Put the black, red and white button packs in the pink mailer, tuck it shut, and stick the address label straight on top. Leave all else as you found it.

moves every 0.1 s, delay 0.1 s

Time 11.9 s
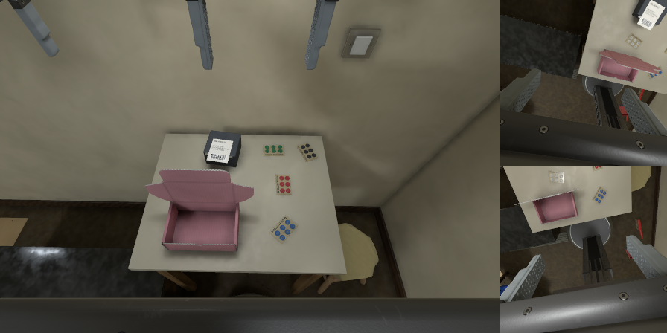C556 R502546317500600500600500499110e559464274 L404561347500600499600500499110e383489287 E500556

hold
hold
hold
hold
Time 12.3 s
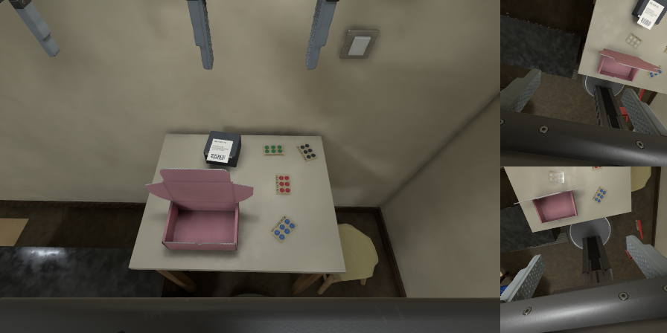C556 R502546317500600500600500499110e558464277 L404560347500600500600500499110e383489289 E500556

hold
hold
hold
hold
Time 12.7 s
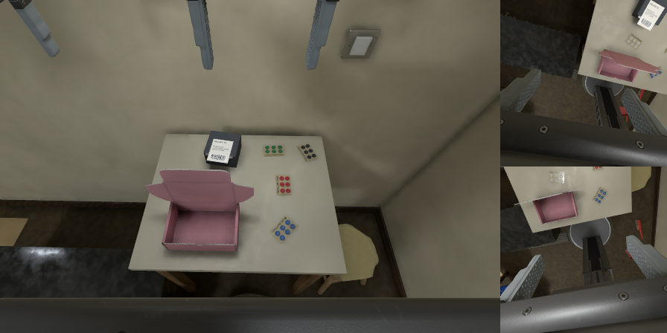C556 R503546317500600500600500499110e559464275 L404560347500600500600500499110e383489288 E500556

R499501501
R496502503499502502500
R493503504499504503500
R490504505498505504500
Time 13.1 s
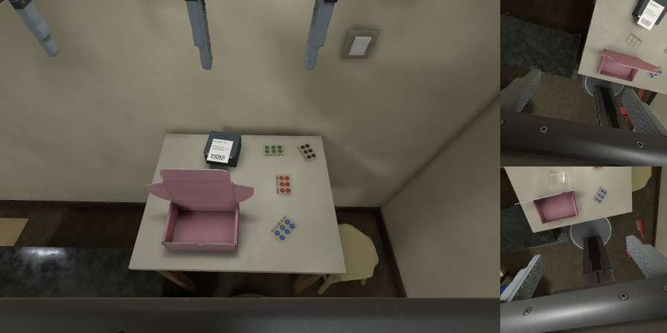C556 R502546318499600500600501498110e559465277 L404560347500600500600500499110e383489289 E500556

R488505505498507506500
R485507506497509507500e509513526
R482508508495511508500
R480509511494514510500
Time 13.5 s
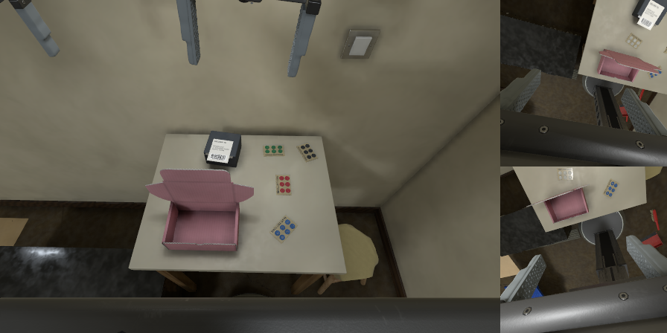C556 R497548320491600497599508488110e561469284 L404560347500600500600500499110e383489289 E500556

R478509513493516511500e512523533
R477508514491518512500e513529537
R478509515489521512500e513533538
R479509518488523512500e514537538
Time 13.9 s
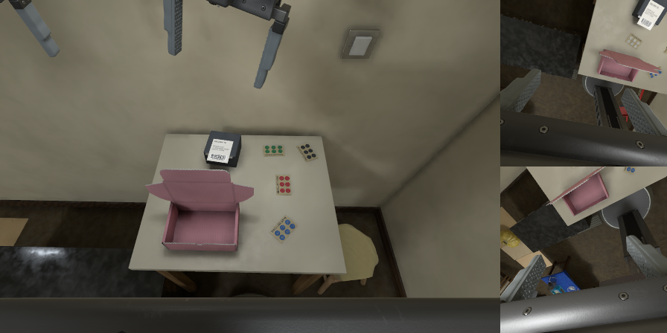C556 R487552325474596490591521464110e565478299 L404560347500600500600500499110e383489288 E500556

R480510521485525513500e515541538
R481510525483528513500e516546536
R484512529480530512500e516551534
R488515533478533511500e516555532
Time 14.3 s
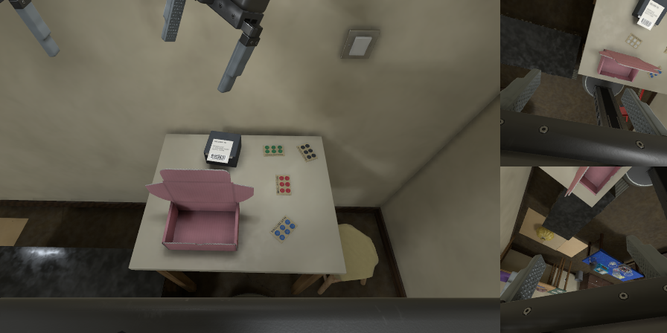C556 R478556334453587484566523429110e571495314 L404560347500600500600500499110e383489289 E500556

R492518537475536510500e516557528
R496523542472539509500e516561524
R502529546470542507500e514565520
R508537550467545506500e513566515
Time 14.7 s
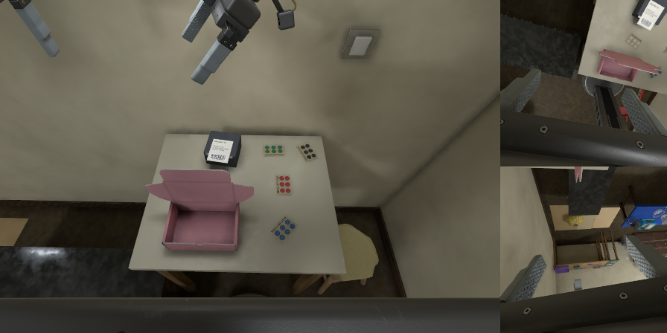C556 R475564350432572485519498402110e577519326 L404560347500600500600500499110e383489288 E500556

R514545551464547504500e512565510
R521554550461549503500e511566506
R527562544460549502500e510566500
R534571538459549500500e508563496
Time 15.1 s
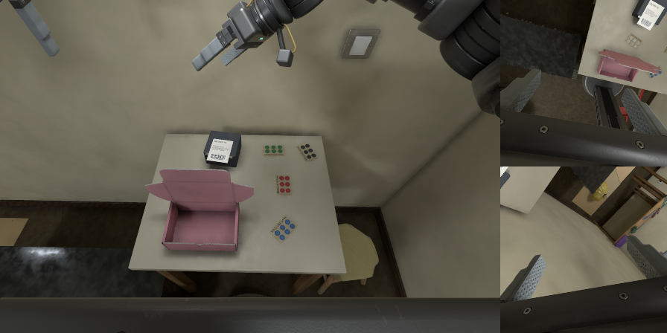C556 R480582371423563500457449425110e582547331 L404560347500600500600500499110e383489288 E500556

R539576530460547499500e507561491
R542579520461545499500e508558487
R545583509462543498500e509554484
R546581499464541497500e509549482
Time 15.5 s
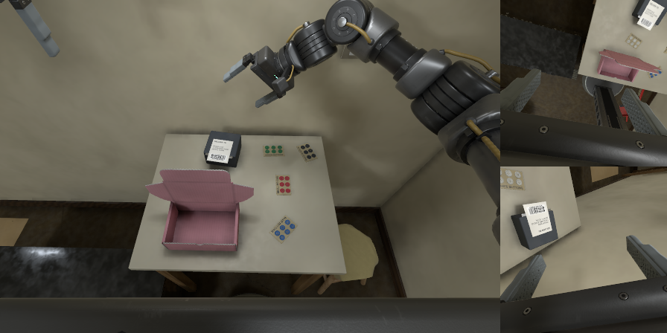C556 R497615384428568514432427508110e585574328 L404560347500600500600500499110e383489288 E500556

R546580491466539496500e507546480
R544575483469535495500e506541480
R541570477471532495500e505537480
R538564474474529494500e505532480
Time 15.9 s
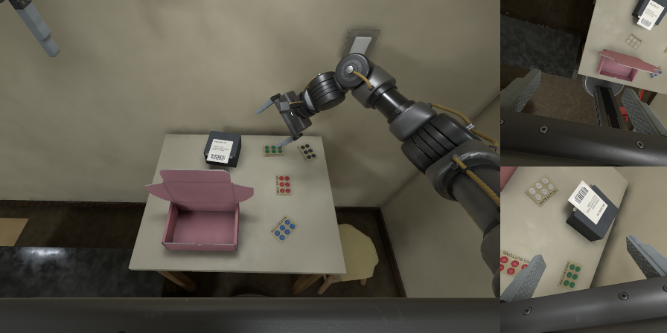C556 R516649381440579514454452574110e588593319 L404560347500600500600500499110e383489288 E500556

R534554473478525494500e504527481
R530546473481522495500e504523483
R525538475484518495500e504519485
R519529479488514496500e503514489
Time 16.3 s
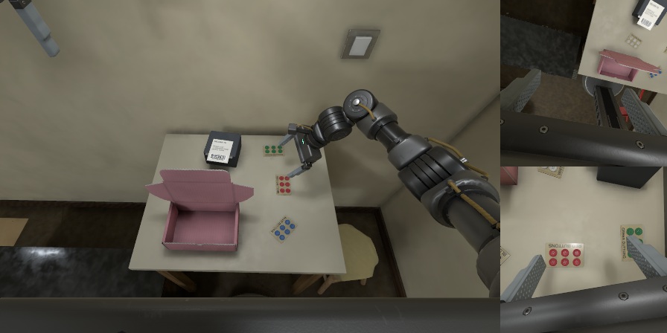C556 R531673370450587506486485598110e591606311 L404560347500600500600500499110e383489288 E500556

R514522483491510497500e502510491
R509513490494506498500e500505495
R504506494
hold
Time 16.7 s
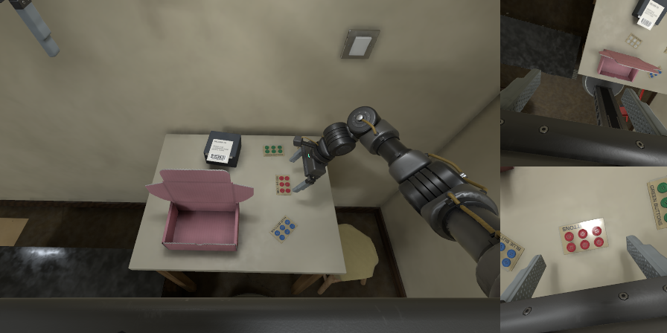C556 R537683362455589501502499600110e591610307 L404560347500600500600500499110e383489289 E500556

hold
hold
hold
R498505501500500500496
R495510501
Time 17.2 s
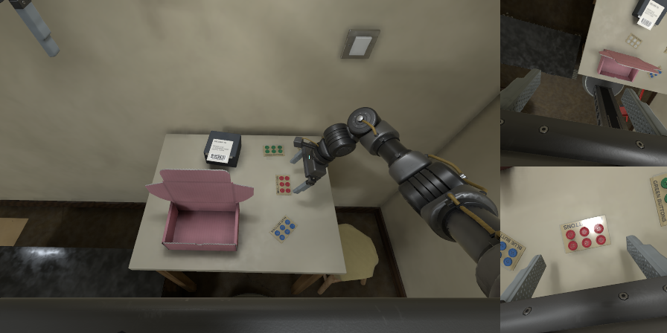C556 R538683362455589501502500600110e592610307 L404560347500600500600500499110e383489289 E500556

R491518501
R489523502500501499500
R489524502
R490521501
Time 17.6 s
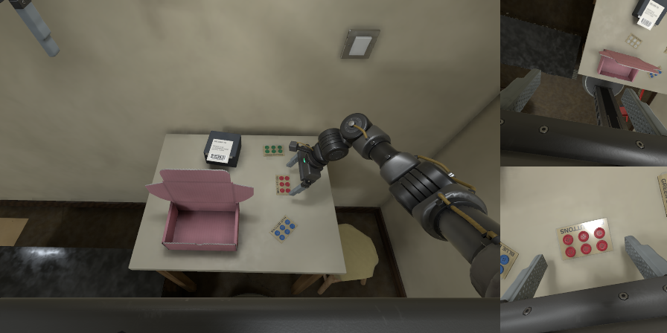C556 R534690363456590501502500600106e586611308 L404560347500600500600500499110e383489289 E500556

R493515500
R496509500
R499504500
hold
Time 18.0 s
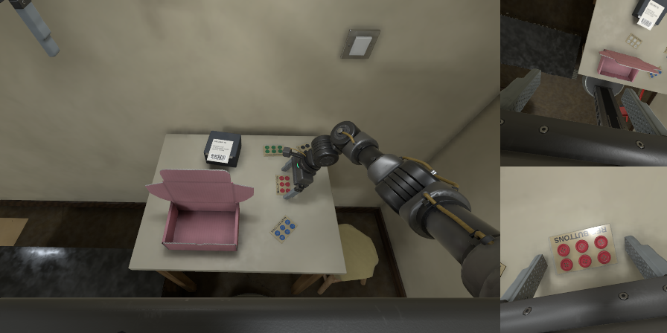C556 R531697363456590501503500600106e580612309 L404560347500600500600500499110e383489288 E500556

hold
R500500500500500500476
hold
hold
hold
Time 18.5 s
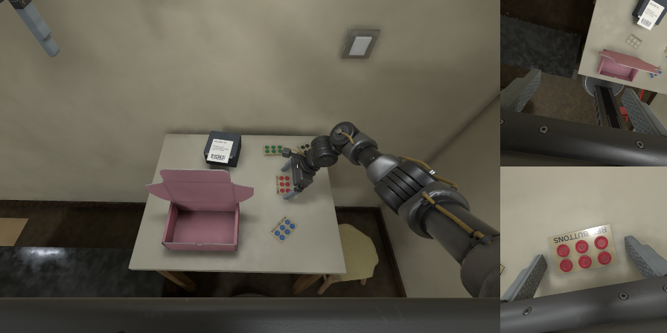C556 R531697363456590501502500600100e580612309 L404560347500600500600500499110e383489289 E500556

hold
hold
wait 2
R500494500
R499488499
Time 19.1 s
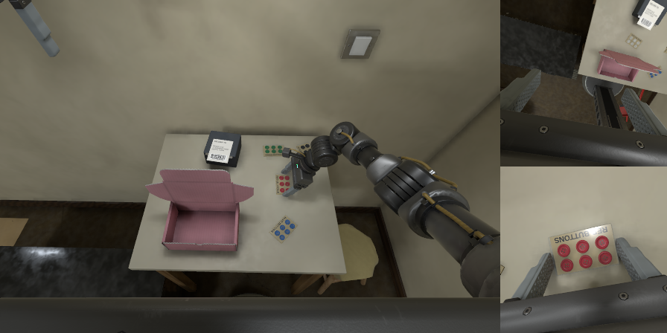C556 R531697363456590501503500600085e580612309 L404560347500600500600500499110e383489288 E500556

R498481492500503501500
R496477484500506502500
R494478472500511503500
R491480463500515504500
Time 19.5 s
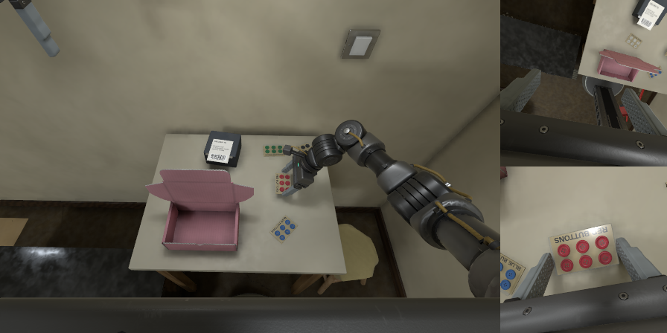C556 R529689358455589504509500600085e587615304 L404560347500600500600500499110e383489288 E500556

R489482457501517505500
R486483456501518505500
R480484456499518504500
R474484457499518503500
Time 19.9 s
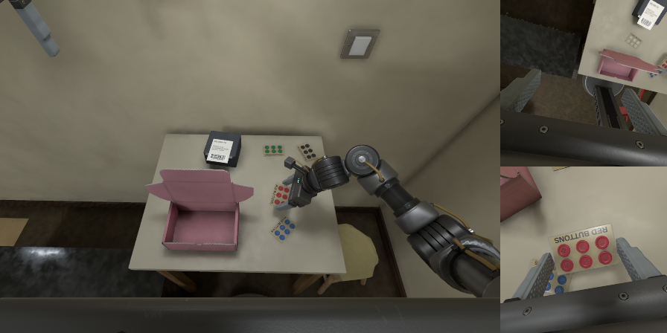C556 R524681341452586517534500594085e597627286 L404560347500600500600500499110e383489289 E500556

R470485459499518502500
R468485459499518501500e486515480
R467487463499518500500e482511490
R464489469499518500500e475508501
